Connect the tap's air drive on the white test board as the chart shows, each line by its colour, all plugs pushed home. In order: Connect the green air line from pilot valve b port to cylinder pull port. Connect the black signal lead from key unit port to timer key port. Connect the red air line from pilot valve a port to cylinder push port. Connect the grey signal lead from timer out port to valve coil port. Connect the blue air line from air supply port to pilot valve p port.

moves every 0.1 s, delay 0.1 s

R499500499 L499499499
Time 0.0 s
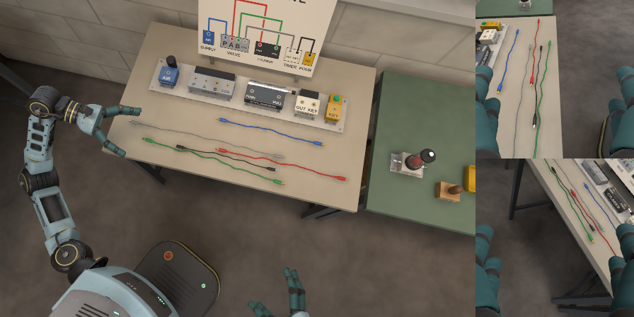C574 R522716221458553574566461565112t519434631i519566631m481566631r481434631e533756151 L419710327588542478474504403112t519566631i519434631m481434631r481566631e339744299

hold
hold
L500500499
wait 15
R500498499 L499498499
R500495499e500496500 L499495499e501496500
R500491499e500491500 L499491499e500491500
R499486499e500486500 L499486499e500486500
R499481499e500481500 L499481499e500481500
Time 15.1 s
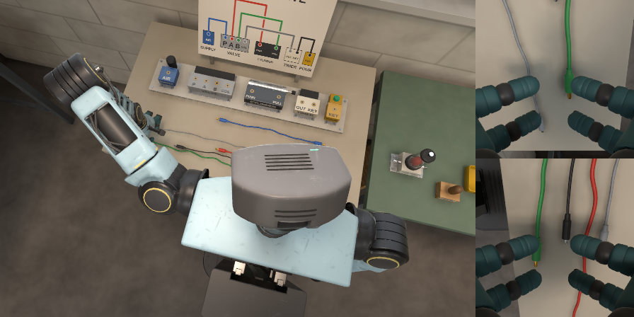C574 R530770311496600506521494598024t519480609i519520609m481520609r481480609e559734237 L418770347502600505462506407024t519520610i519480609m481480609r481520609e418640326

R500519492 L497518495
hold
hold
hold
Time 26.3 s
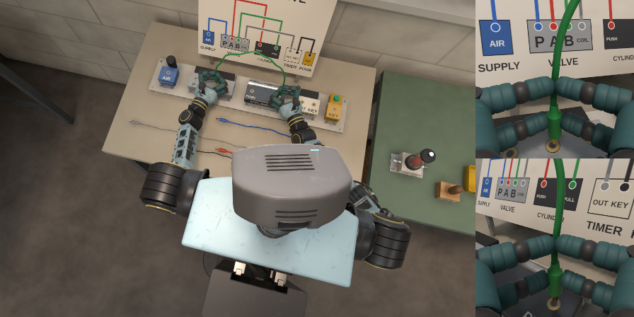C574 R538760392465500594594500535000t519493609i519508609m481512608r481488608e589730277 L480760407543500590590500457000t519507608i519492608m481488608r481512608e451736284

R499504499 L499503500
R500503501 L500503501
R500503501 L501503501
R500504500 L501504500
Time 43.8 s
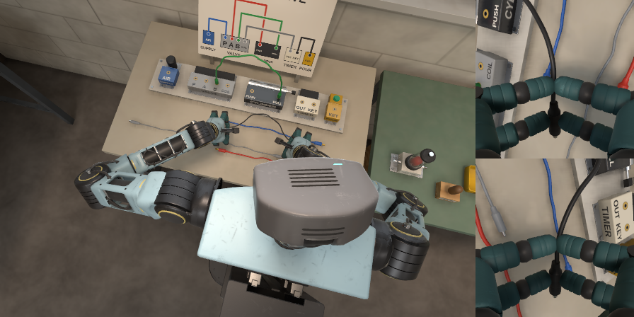C574 R550761337498583556546451574000t519495609i519508609m481512608r481489608e618721270 L489760352531583546507546412000t519506609i519493609m481489609r481511608e410703285

R536496526514508512500 L568495518507490480500
R536496525512505515500 L567495517507490480500
R536496524511502518500 L567496517507490479500
R536496524510499520500 L566496517508490479500e559534494
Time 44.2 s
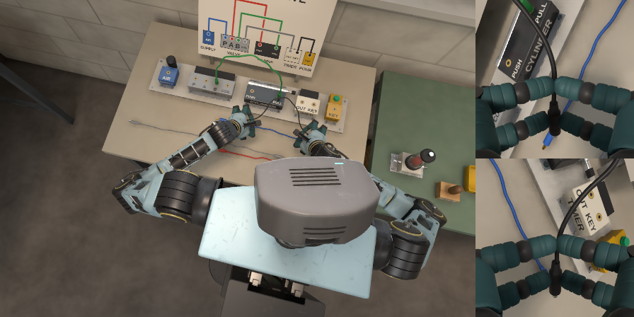C574 R562759346493574567559448562000t519495609i519508609m481512608r481489608e627717264 L512759359542572555526549417000t519506609i519493609m481489609r481511608e426722283

R536497523510498520500 L565497518508490479500
R534496523510498521500 L562497517508490479500
R533497522509498521500 L559498516507490478500
R531497522509498521500 L554498515506492478500
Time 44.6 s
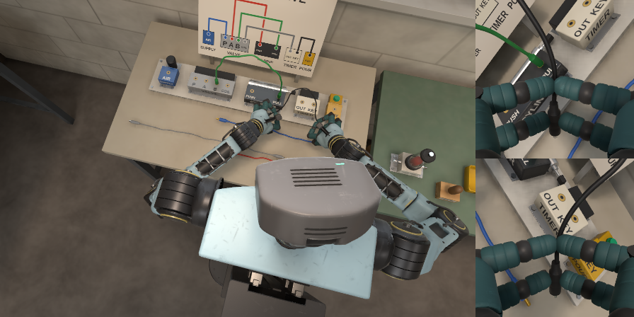C574 R572758354477563574569456558000t519495609i519508609m481512608r481489608e635710257 L533758365550557566546546425000t519506609i519493609m481489609r481511608e446733281

R528497521510498521500 L550499513505495478500i500506496
R526497520510498521500 L546500513503500478500
R524498519510498521500 L543500512501506478500
R522499519510498521500 L538501512499510478500
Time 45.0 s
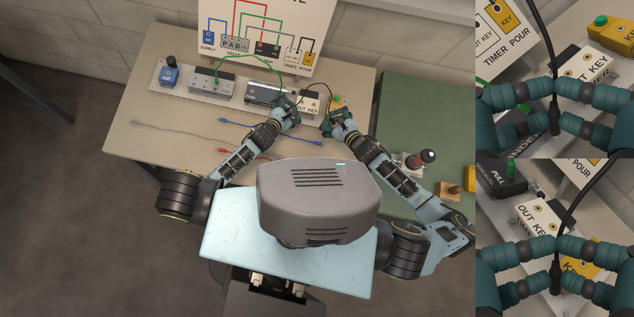C574 R582757362462548579576468556000t519495609i519508609m481512608r481489608e638706255 L550757371557540572562537431000t519506609i519493609m481489609r481511608e463736279

R519500518509498521500 L534501511498512479500
R516500517509498521500 L529502512498513479500
R515501516509498520500 L526503512498513479500
R513502516509498520500 L522504512498513479500
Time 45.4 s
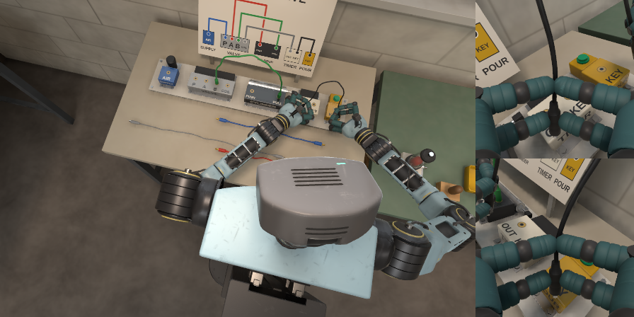C574 R588757368451530582581481555000t519495609i519508609m481512608r481489608e639705260 L563757374572526564560521423000t519506609i519493609m481489609r481511608e465735290

R510503515509498520500 L519505513498512479500
R507504514509498519500 L514506513498511481500
R504505513508499516500 L511507513498510484500
R499508513505499511500 L511509512499508489500
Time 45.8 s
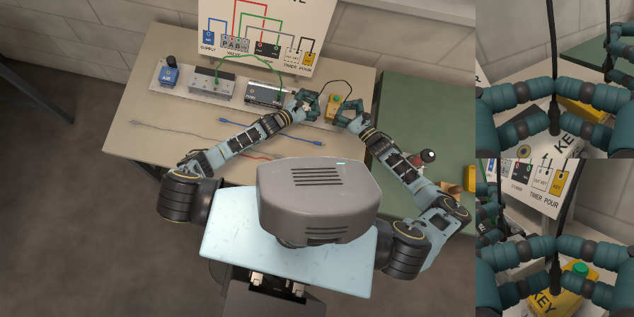C574 R592758373445510583583494556000t519495609i519508609m481512608r481489608e634708266 L572758378584508553553506415000t519506609i519493609m481489609r481511608e467729306

R495509513503500506500 L512509510
R495507510 L509507507500502497500
hold
L501501500
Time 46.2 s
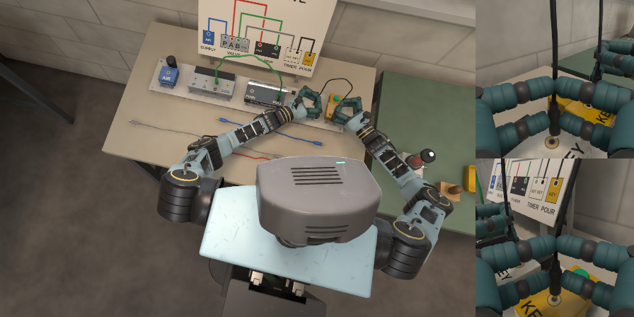C574 R592761378443500582582500557000t519495609i519508609m481512608r481489608e627712273 L576761382588500547547501412000t519506609i519493609m481489609r481511608e475723313

hold
R498499499
hold
hold
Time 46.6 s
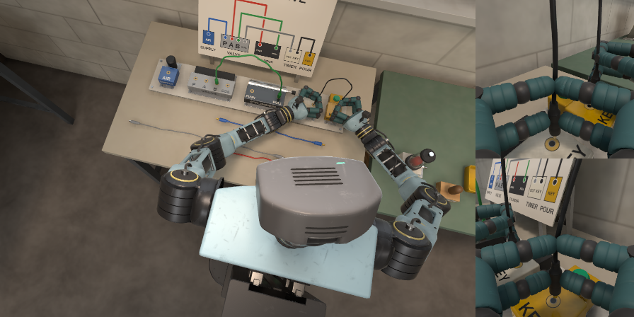C574 R592761378444500583583500556000t519495609i519508609m481512608r481489608e627713273 L576761382588500547547500412000t519506609i519493609m481489609r481511608e476723313

hold
R498499500 L498499500
hold
hold
L498499499
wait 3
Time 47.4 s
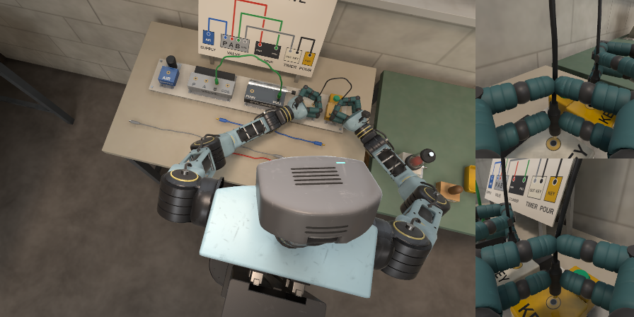C574 R591761379444500583583500556000t519495609i519508609m481512608r481489608e626713273 L576761382588500547547500412000t519506609i519493609m481489609r481511608e476723314

R499501498 L497501499
R499503497 L496503499
R498504497 L496504499
R498504498 L498504500
R498503499 L499503500
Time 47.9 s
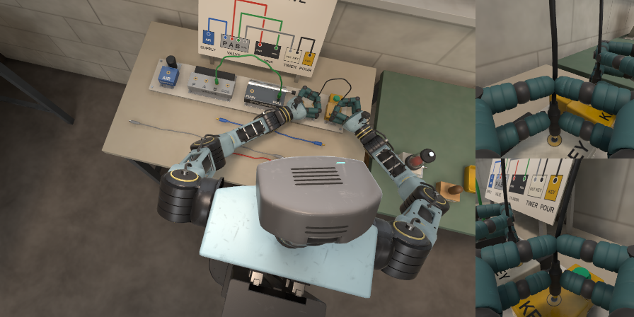C574 R591762378444500583583500556000t519495609i519508609m481512608r481489608e626713273 L575762382588500547547500412000t519506609i519493609m481489609r481511608e476723313

R498503500 L500503500
hold
R498501500 L500502499
R499502499 L499502499
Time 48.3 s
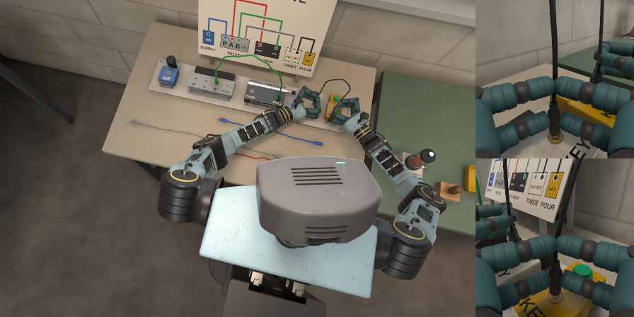C574 R591763378444500583583500556000t519495609i519508609m481512608r481489608e625714274 L576764382588500547547500412000t519506609i519493609m481489609r481511608e478723314

R499502499 L499503499
R499502499
hold
hold
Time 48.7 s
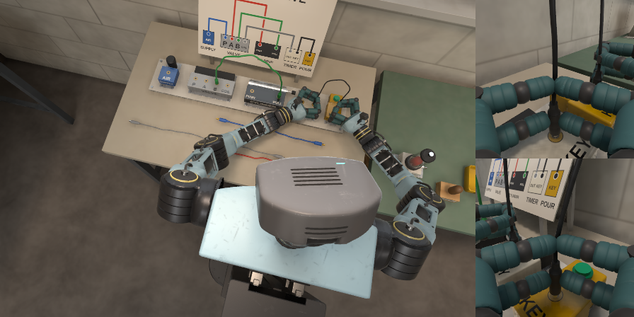C574 R591764378444500583583500556000t519495609i519508609m481512608r481489608e624714274 L576764382588500547547500412000t519506609i519493609m481489609r481511608e479722314

hold
R499501500t500506495i500490492m500491494r500508494 L500502499t500494495i500509493m500509494r500491494
R499503500t500507494i500488491m500490493r500510493 L500503498t500492494i500511491m500511492r500490492
R499505499 L500506498
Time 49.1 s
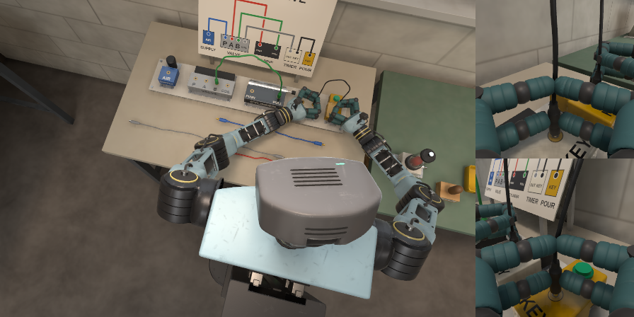C574 R591764378444500583583500556000t519495609i519508609m481511608r481490608e624714275 L576764382588500547547500412000t519506609i519493609m481489608r481511608e479722314

R499507499m500490493r500510493 L499508499r500490493
R499508499 L499509499
R499509500 L499509499
hold
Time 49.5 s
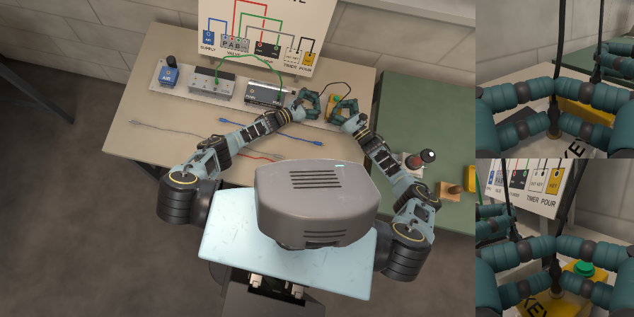C574 R591765378444500583583499556000t519495609i519507609m481511608r481490608e623715275 L576765382588499547547501412000t519506608i519493608m481489608r481510608e481722314

hold
R500502500 L499502500
R500497499 L498499499
L498498499
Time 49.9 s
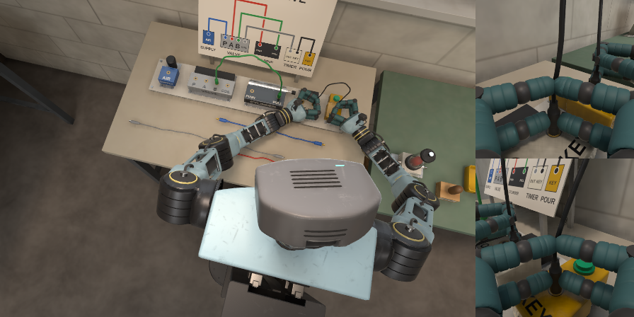C574 R591766378444500583583500556000t519495609i519507609m481511608r481490608e622715276 L576766382588500547547501412000t519506608i519493608m481489608r481510608e482722314

R499497499
hold
hold
hold
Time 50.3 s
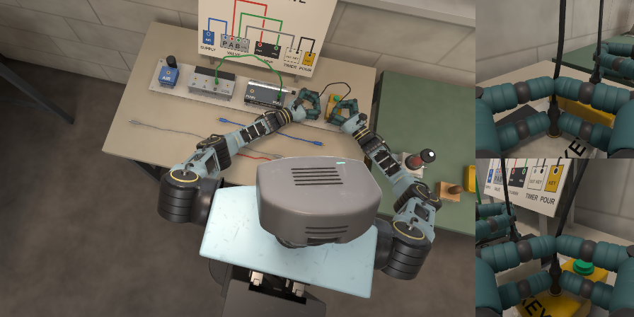C574 R591766378444500583583500556000t519495609i519507609m481511608r481490608e623715275 L576766382588500547547500412000t519506608i519493608m481489608r481510608e480722313

Lt500493495
Rt500502496i500494494m500494495r500505495 Lt500498497i500506495m500507495r500495496
Rt500493499i500504498m500502499r500497499 Lt500507500i500496499m500498499r500503500
Rt500488500i500511500m500508501r500491501 Lt500512500i500488500m500492500r500509501
R499498499t500486501i500513501m500509501r500491501 Lt500512501i500487501m500491501r500509501
Rm500508502r500492502 Lt500509501r500508501
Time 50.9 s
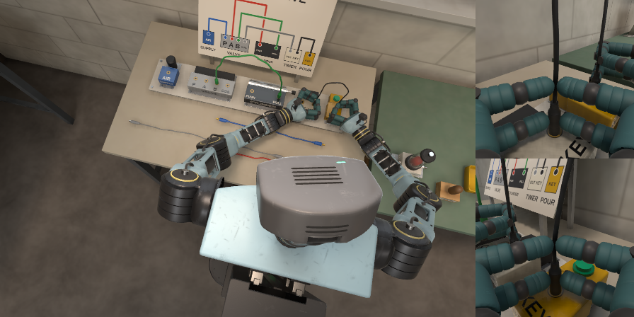C574 R591766378444500583583500556005t519489608i519510607m481513608r481487608e623715275 L576766382588500547547500412006t519512608i519490608m481487608r481513608e480722313

Rt500496501i500505501m500504501r500496501 Lt500504501m500497501r500503501
Ri500501500r500499500 Lt500501500r500501500
R500499498m500499500 L498499499
R503498492 L493498495
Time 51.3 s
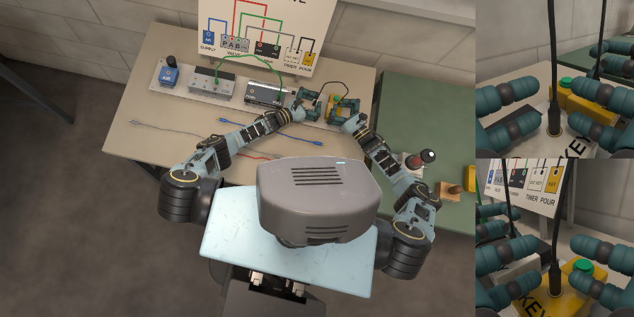C574 R591766378444500583583500556023t519480609i519520609m481520609r481480609e623715275 L576766382588500547547500412023t519520609i519480609m481480609r481520609e481722313

R507497485 L486497490
R509495475 L479495483
R509493466 L474492475
R506489457m500501500 L472489465
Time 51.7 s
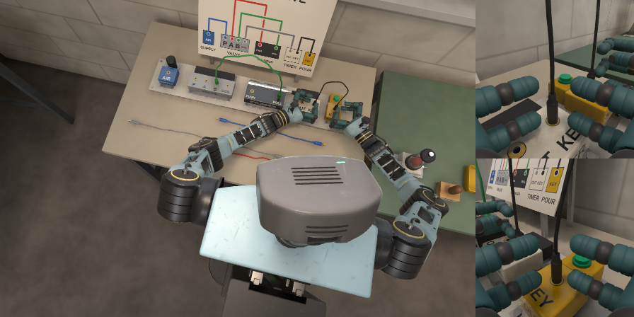C574 R593765374444500583583500556023t519480609i519520609m481519609r481480609e626714272 L572765379588500548548500412023t519520609i519480609m481480609r481520609e474724312

R502488451 L474487457
R498487452 L478487455
R495489457 L483489459
R496492471 L489492472
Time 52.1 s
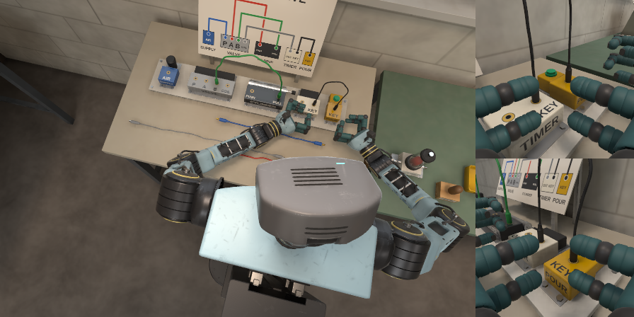C574 R594761359444501583583500556023t519480609i519520609m481520609r481480609e635710258 L564762366588501548548500412023t519520609i519480609m481480609r481520609e458729303

R497496484
hold
hold
hold
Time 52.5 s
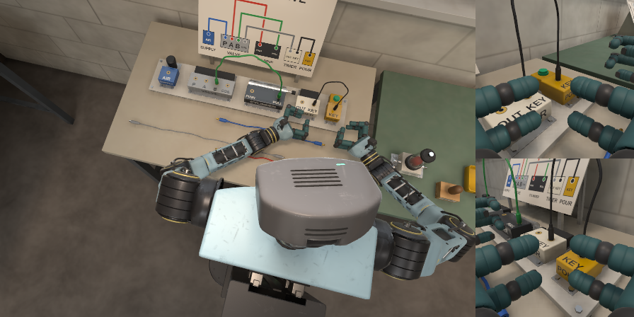C574 R593760353444500583583500556023t519480609i519520609m481520609r481480609e637708253 L562760361588500548548500412023t519520609i519480609m481480609r481520609e454731298

hold
R498498494498500497500 L492498494500501503500
R498497488496499494500 L485497490499501507500
R497496482494499489500 L476496487499502511500
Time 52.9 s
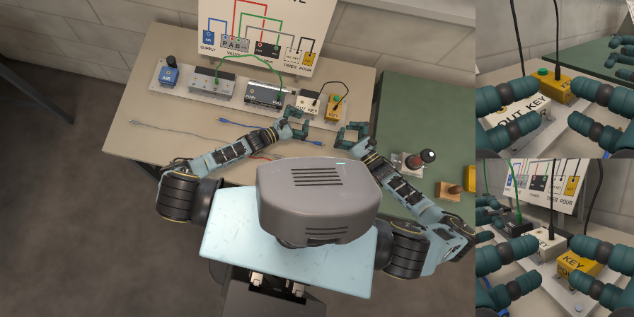C574 R594760353444502583583499556023t519480609i519520609m481520609r481480609e638708253 L561760361588502547547501412023t519520609i519480609m481480609r481520609e453731298

R497496477492498486500 L470496485499503515500
R496496475491498482500 L465496484499503518500
R497496474490497480500 L463497482498504520500
R497497474489497479500 L462498483498504522500
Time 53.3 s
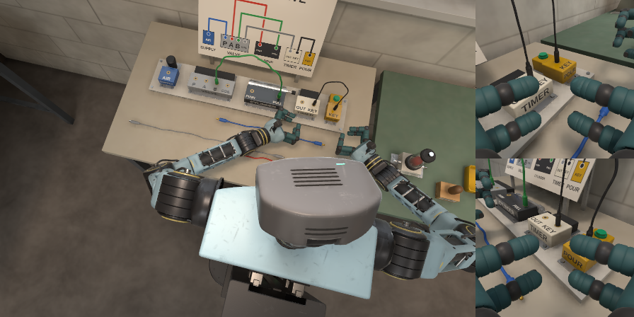C574 R593759346444518581581491558023t519480609i519520609m481520609r481480609e642701247 L552760356588517545544507411023t519520609i519480609m481480609r481520609e442728295

R497499475488497479500 L462499484498504522500
R497500476488497478500 L463500485499504523500e464471510
R497500477487497478500 L463501486498504523500e468469513
R497501478488497478500 L464501487498504523500
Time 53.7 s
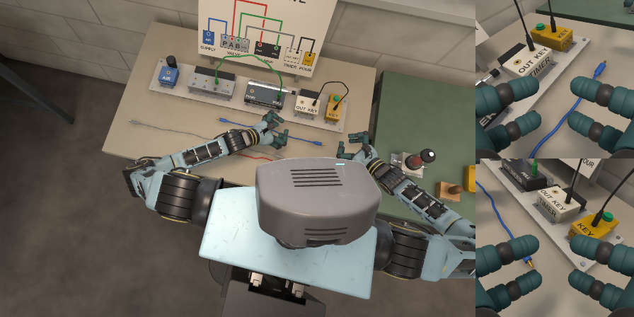C574 R592760338449541576576480562023t519480609i519520609m481520609r481480609e646692241 L540760351583539540537516409023t519520609i519480609m481480609r481520609e429721295

R497501478488497478500 L465502488498505523500
R497502478488498478500 L465503488497506522500
R497503479488498478500 L466503488496508522500
R498504480488498478500 L466504489495509522500
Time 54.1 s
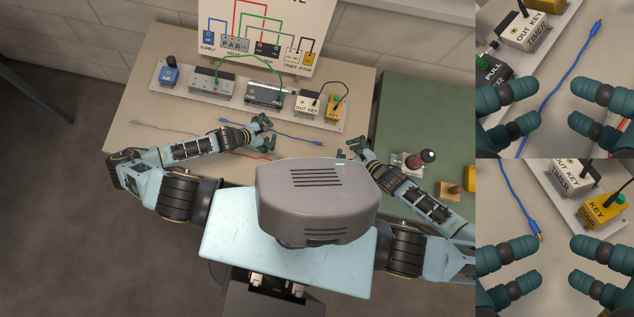C574 R592761331460562567568471567023t519480609i519520609m481520609r481480609e647688237 L528761347572560535528522406023t519520609i519480609m481480609r481520609e420711299

R498504481487498478500 L466505490494509522500
R498505482487498478500 L466506490494509521500
R497505482487498478500 L467506490494509521500
R497506482488498478500 L468506490494509521500
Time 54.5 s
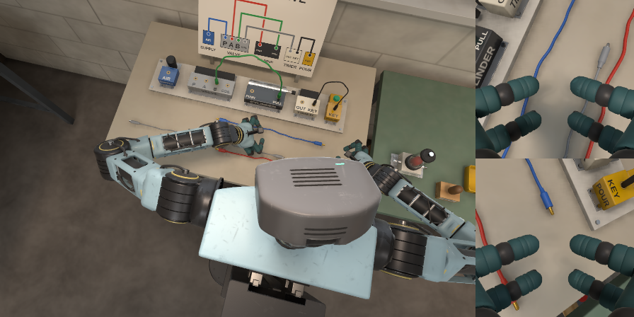C574 R592763325476579557559465573023t519480609i519520609m481520609r481480609e647688238 L517763343559577525513521403023t519520609i519480609m481480609r481520609e416701304

R497507482487497479500 L469506490494510521500
R498508483485494483500 L469507491494510522500
R498509484482491488500 L470509492494510522500
R499510485479489492500 L471510492495509522500
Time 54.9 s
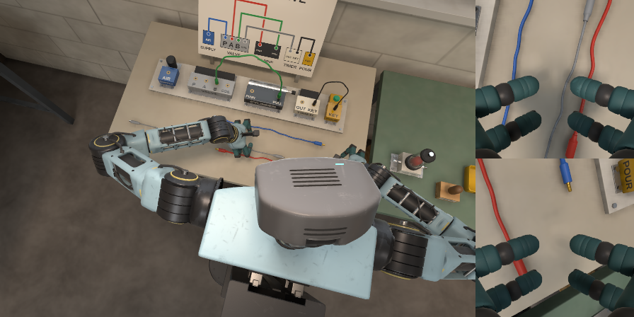C574 R592765319492589544547464581023t519480609i519520609m481520609r481480609e645694240 L506766340541590515498517401023t519520609i519480609m481480609r481520609e414697306

R499511485478489494500e495512521 L472511492495509521500
R499513486478489494500 L472513492495509521500
R499514487479489494500 L473514493494509521500
R499515488480489495500 L476516494495508520500
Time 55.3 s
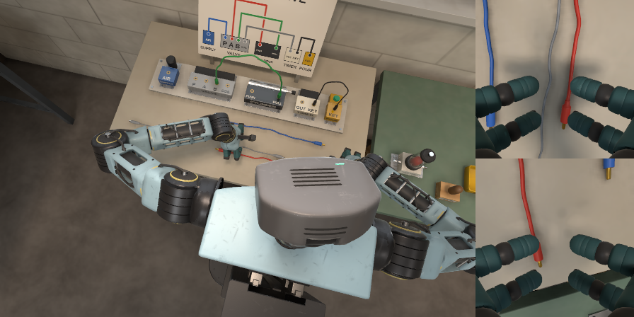C574 R592770314496598521535482592023t519480609i519520609m481520609r481480609e644698246 L497770337521598506485509402023t519520609i519480609m481480609r481520609e416697308

R499516490482490496500 L480517495495507518500
R499519491487493497500 L485519496497505513500
R499519494492496498500 L489520497498503508500
R499515495 L493515497
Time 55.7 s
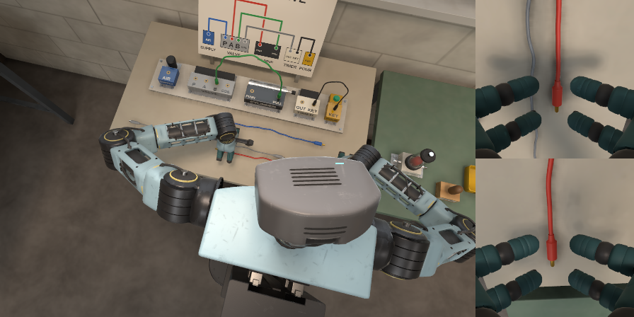C574 R591775311499600502524498597023t519480609i519520609m481520609r481480609e640704252 L490775336503600500477501403023t519520609i519480609m481480609r481520609e419700310

R500508497
hold
hold
hold
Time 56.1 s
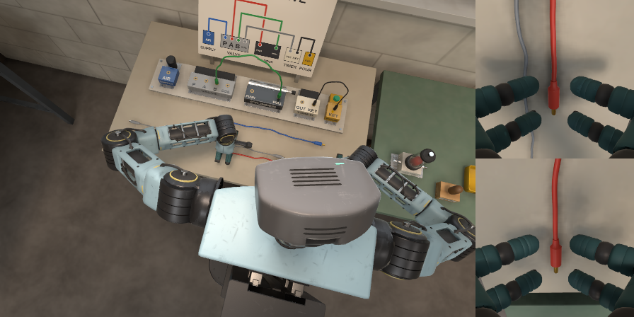C574 R591778310500600500523500597023t519480609i519520609m481520609r481480609e639705253 L489778335501600500476500403023t519520609i519480609m481480609r481520609e420701310

hold
hold
L500500500
R501500499
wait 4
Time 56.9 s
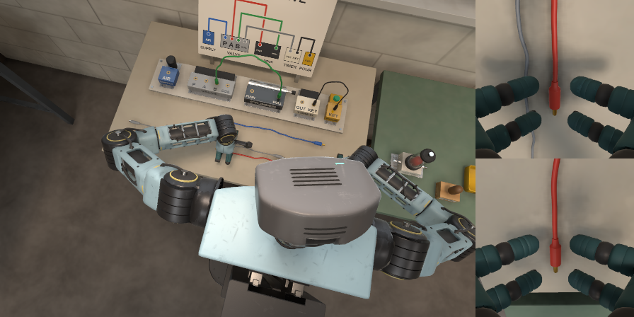C574 R592778310500600500523500597023t519480609i519520609m481520609r481480609e639705253 L489779335501600500476500403023t519520609i519480609m481480609r481520609e420701310

R499506499 L500506499
R499512500500499499500 L500512499500500501500e504503503
R498517500 L500517499
R499519500 L500518499
R499518499 L500517499
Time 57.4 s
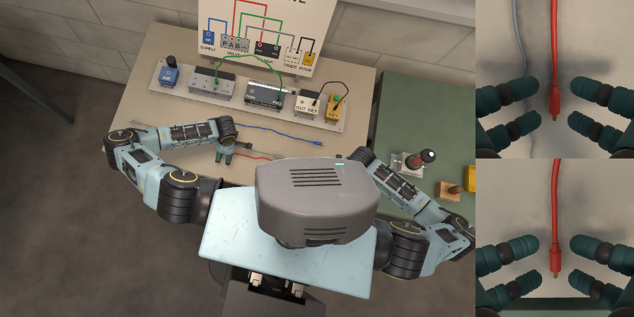C574 R592781310500600500523500597023t519480609i519520609m481520609r481480609e638707253 L489782335500600500476500403023t519520609i519480609m481480609r481520609e421702311

R500516499 L499516499
R499513499 L499513499501500500500
R500511499 L500511499
L500507499
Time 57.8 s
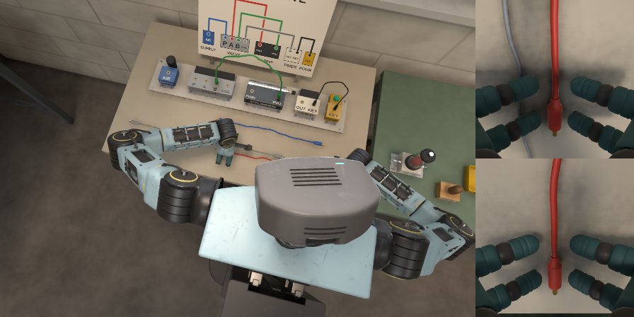C574 R592787310500600500523500597023t519480609i519520609m481520609r481480609e637709253 L489787335500600500476500403023t519520609i519480609m481480609r481520609e422704311

hold
R500502499i500501500 Lt500501500
Rt500505500i500495500m500495500r500505500 Lt500496500i500505500m500505500r500495500
hold
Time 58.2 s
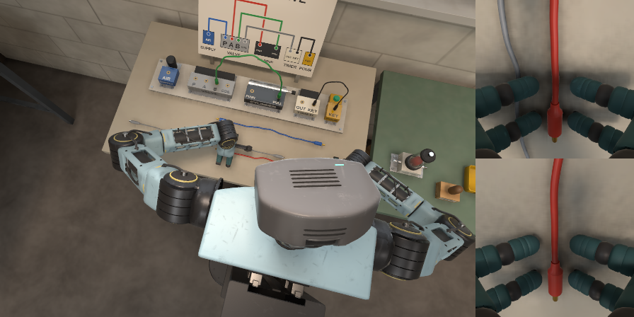C574 R591788310500600500523500597023t519481609i519520609m481520609r481481609e636710254 L489788335500600500476500403023t519519609i519480609m481480609r481520609e423704311

hold
Rt500504501i500496501m500496501r500504501 Lt500496501i500504501m500504501r500496501
Rt500504501i500496501m500496501r500504501 Lt500496501i500504501m500504501r500496501
Rt500504501i500496501m500496501r500504501 Lt500496501i500504501m500504501r500496501
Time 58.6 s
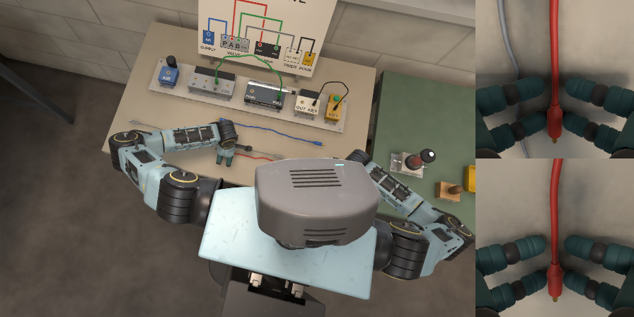C574 R591788310500600500523500597012t519486608i519515608m481515608r481486608e636710254 L489788335500600500476500403013t519515608i519485608m481485608r481515608e423705311

Rt500505500i500495500m500501500r500499500 Lt500496500i500505500m500499500r500501500
Rt500505500i500495500 Lt500495500i500505500
Rt500505500i500495500 Lt500495500i500505500
Rt500505500i500495500 Lt500496501i500504501
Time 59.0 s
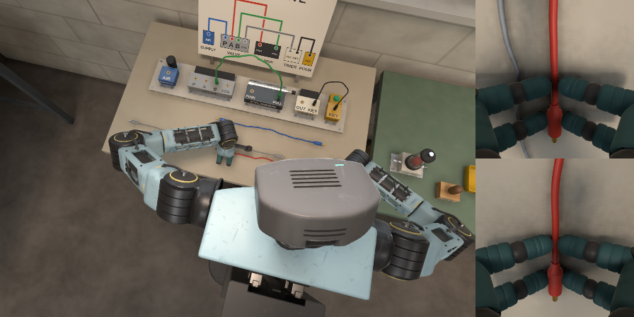C574 R591788310500600500523500597002t519492609i519510609m481514609r481486609e636710254 L489788335500600500476500403003t519509608i519490609m481486609r481514608e423705311

Rt500501499i500499499m500499499r500501499 Lt500499501i500502501
Rt500502498i500496497m500495498r500505498 Lt500499499i500502498m500503499r500497499
Ri500495497 L499502499t500498498i500504497m500505498r500495498
R500498499t500503498 L499498499
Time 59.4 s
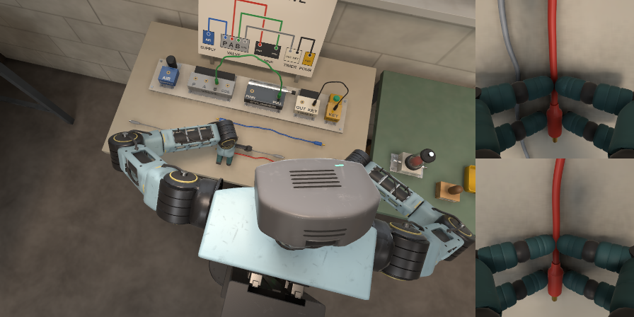C574 R591788310500600500523500597000t519493609i519509609m481514608r481487608e636710254 L489788335500600500476500403000t519508609i519491609m481486609r481514609e423704311

R500494499 L499494499
R500490499m500496498 L500490499
R500486499 L500486499
R500483498 L500484498
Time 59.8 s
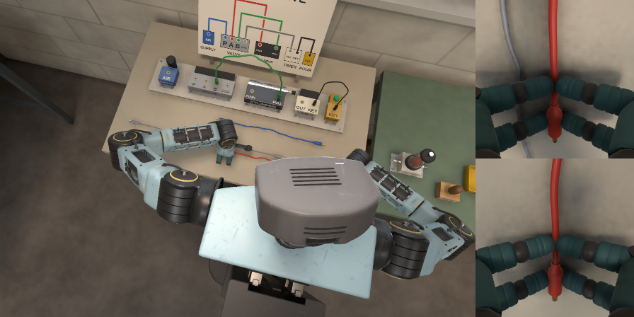C574 R591787311500600500523500597000t519493609i519509609m481513609r481487608e637709253 L489787336500600500476500403000t519508609i519491609m481487608r481513608e422704311

R500482499 L500483499
R500487499 L500487499
L500492500
R500497499
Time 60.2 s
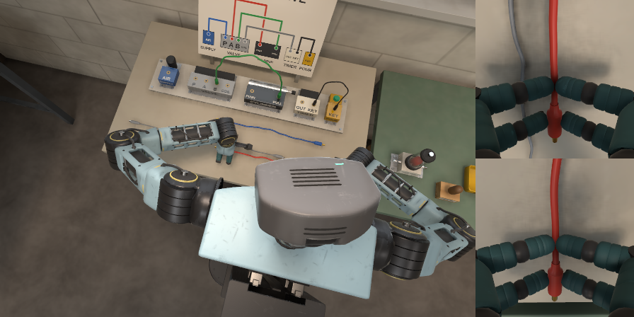C574 R591782310500600500523500597000t519493609i519509609m481513608r481487608e638707253 L489782335500600500476500403000t519508609i519492609m481487608r481513608e421702311

hold
hold
hold
R499490499504500499500t500505497i500493495m500493496r500507496 L500490499503500499500t500495497i500507495m500506496r500494496
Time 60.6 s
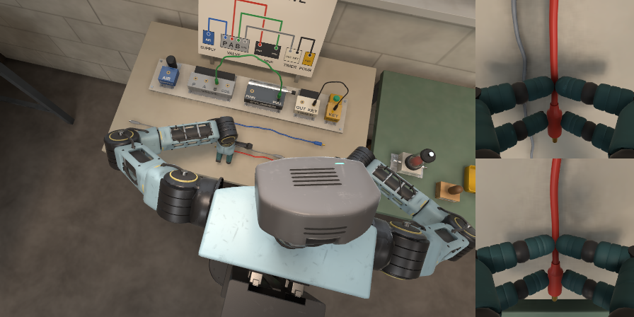C574 R592781310500600500523500597000t519493609i519509609m481513608r481487609e638707253 L489781335500600500476500403000t519508609i519492609m481487608r481513608e421702311

R499481499508500498500t500507495i500489492m500490493r500510493 L500480499507500498500t500493495i500510492m500510493r500490493
R499473500512500497500t500508494i500488491m500489492r500511492 L500473499512500497500t500493494i500511491m500511492r500489492
R499472500515500496500 L501472499516500496500i500511492
R498473501517500496500 L502473500518500496500t500493495
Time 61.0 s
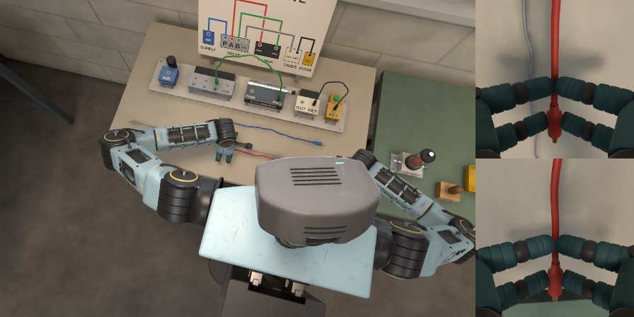C574 R591775311503600509522491597000t519493609i519508609m481512608r481488608e640705251 L489775336502600509476509403000t519507608i519492608m481488608r481512608e418700310

R498475502518500496500 L503475501518500496500r500490493
R498478504517500496500 L504478502516500496500
R498481505514500497500 L504482503514500497500
R498487504509500498500 L504487502
